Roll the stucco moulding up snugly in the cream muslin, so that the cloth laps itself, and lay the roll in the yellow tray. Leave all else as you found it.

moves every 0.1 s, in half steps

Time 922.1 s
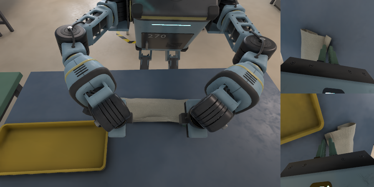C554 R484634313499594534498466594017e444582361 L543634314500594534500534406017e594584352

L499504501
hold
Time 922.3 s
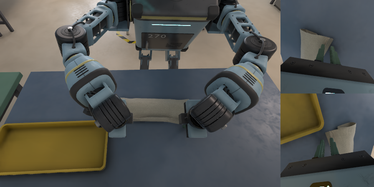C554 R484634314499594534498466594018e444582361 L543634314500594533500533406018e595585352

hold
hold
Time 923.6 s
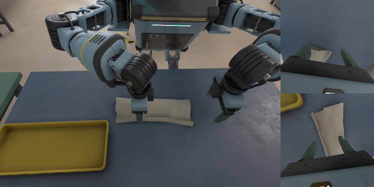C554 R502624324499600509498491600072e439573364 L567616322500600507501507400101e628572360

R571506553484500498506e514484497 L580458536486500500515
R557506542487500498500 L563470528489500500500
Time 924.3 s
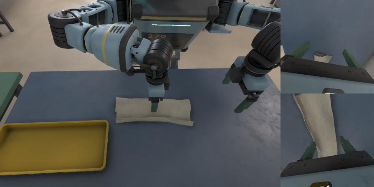C554 R513626332500600500498500600078e442570363 L579610327500600500501500400110e643569368

R500502500
R500512500
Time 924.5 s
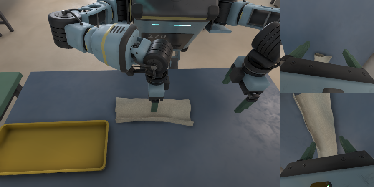C554 R513626332500600500498500600078e442571363 L579610327500600500501500400110e643569368

R499524501500502500494
R499538501
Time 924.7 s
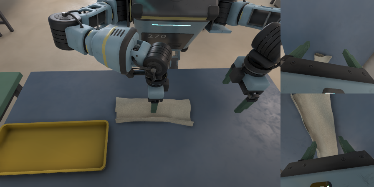C554 R513628332500600500499500600073e442572363 L579610327500600500501500400110e643569368

R499546501500502500500
R501540501
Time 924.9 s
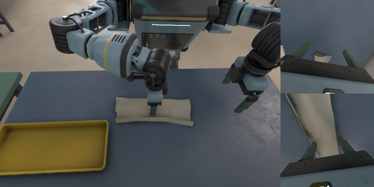C554 R513634332500600500500500600072e442575362 L579610327500600500501500400110e643569368

R501524501
R500512500
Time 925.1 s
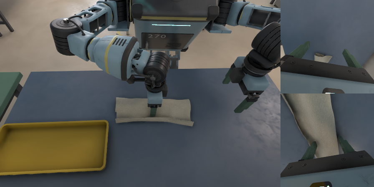C554 R513636333500600500499500600072e442576362 L579610327500600500501500400110e643569368

hold
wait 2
R500500500500500500460
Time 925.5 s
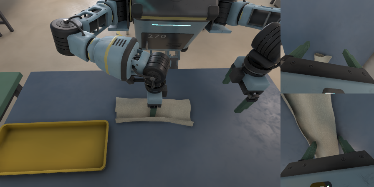C554 R513637332500600500499500600072e442577362 L579610327500600500501500400110e643569368

R500500500500500500460
R500500500500500500460
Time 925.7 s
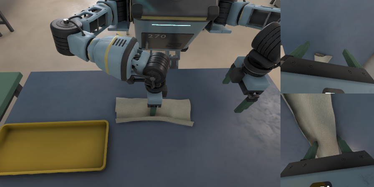C554 R513637332500600500499500600064e442577362 L579610327500600500501500400110e643569368

hold
hold
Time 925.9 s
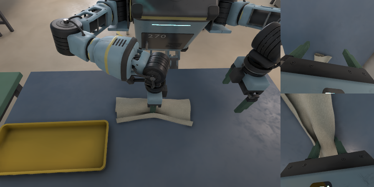C554 R513637332500600500499500600045e442577362 L579610327500600500501500400110e643569368

hold
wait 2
R493486498e496488504
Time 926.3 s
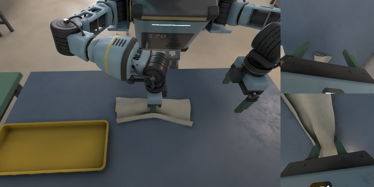C554 R513637332500600500499500600045e442577362 L579610327500600500501500400110e643569368

R485472496e487478510
R470454493
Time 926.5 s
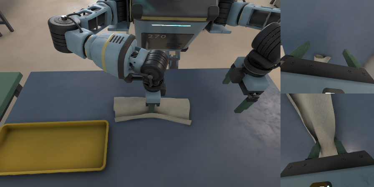C554 R511633332500600500499500600045e441574363 L579610327500600500501500400110e643570368

R452442491
R429452485499498499500
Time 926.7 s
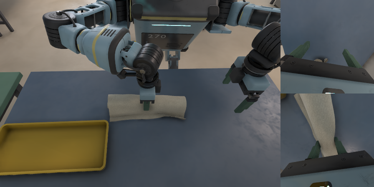C554 R505627330500600500499500600045e437572365 L579610327500600500501500400110e643569368

R411472480497498500500
R401486476e439500537
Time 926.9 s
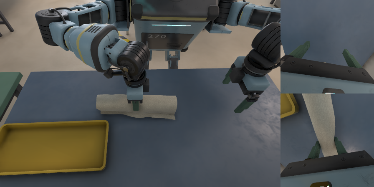C554 R497625329500600499498501600045e430572369 L579610327500600500501500400110e643570368

R398490476e444500537
R397492477499498501500e443504542
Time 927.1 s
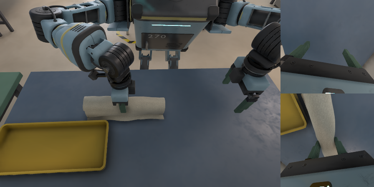C554 R483624325500600499498501600045e424572373 L579610327500600500501500400110e643570368

R396490476e449510539
R396490476497498500500e454506539
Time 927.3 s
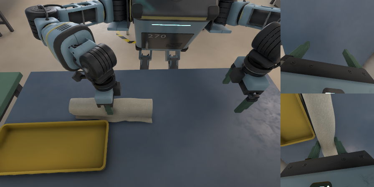C554 R472623323500600499497501600045e418573377 L579610327500600500501500400110e643569368

R397492475
R398492476
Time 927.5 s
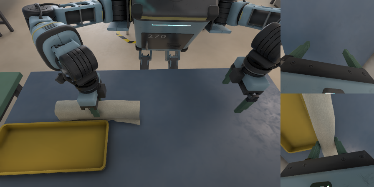C554 R460623320501600498497502600045e414574381 L579610327500600500501500400110e643570368

R397490477499498501500
R396490476
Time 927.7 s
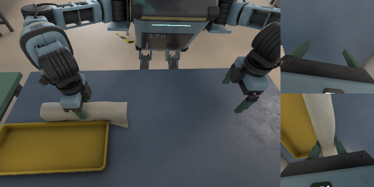C554 R449622317500600498496502600045e410575384 L579610327500600500501500400110e643569368

R396490476497498500500e481502521
R400492477e486496520
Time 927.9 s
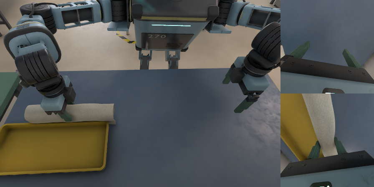C554 R438621315501600497495503600045e408576387 L579610327500600500501500400110e643570368

R404490479
R425492483499498501500
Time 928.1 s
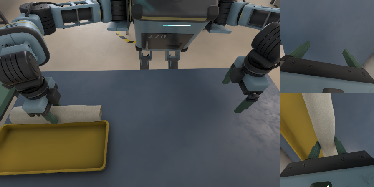C554 R430620313501600497495503600045e407576388 L579610327500600500501500400110e643570368

R451496489
R477496494
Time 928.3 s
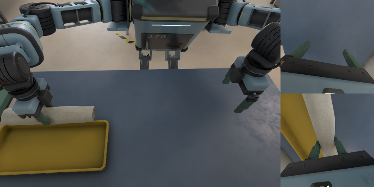C554 R423620311501600497494503600045e407576388 L579610327500600500501500400110e643570368

hold
hold
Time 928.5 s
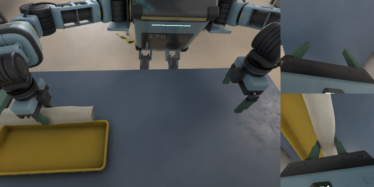C554 R423620311500600497494503600045e407576388 L579610327500600500501500400110e643570368

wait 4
R501496501
hold
hold
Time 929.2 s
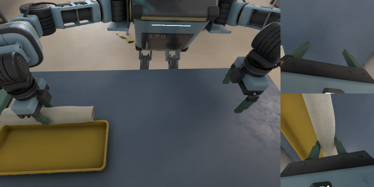C554 R424620311500600497494503600045e407576388 L579610327500600500501500400110e643570368

hold
R504488493
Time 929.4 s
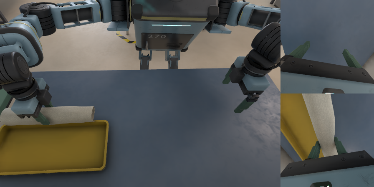C554 R424620311500600497494503600045e407576388 L579610327500600500501500400110e643570368

R509480483497500500500
R512484469
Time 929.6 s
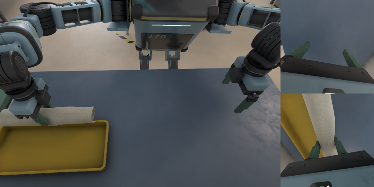C554 R425618309501600496494504600045e408576387 L579610327500600500501500400110e643570368

R513496456497500500500
R509520449496500501500
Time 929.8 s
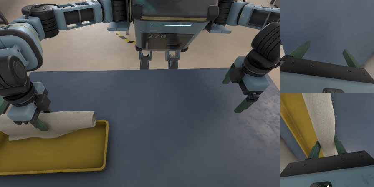C554 R426618304501600495494505600045e412575383 L579610327500600500501500400110e643570368

R505538451
R502542456497500500500
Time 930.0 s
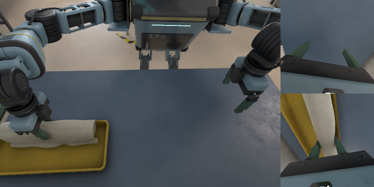C554 R426623298500600494494506600045e415577379 L579610327500600500501500400110e643570368

R502536459
R502534462496500501500e529510472
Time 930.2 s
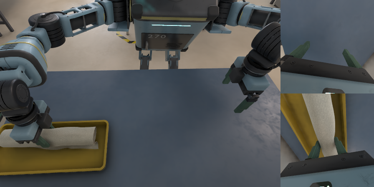C554 R427627294501600493494507600045e419579376 L579610327500600500501500400110e643570368

R502534465e531508472
R502530467
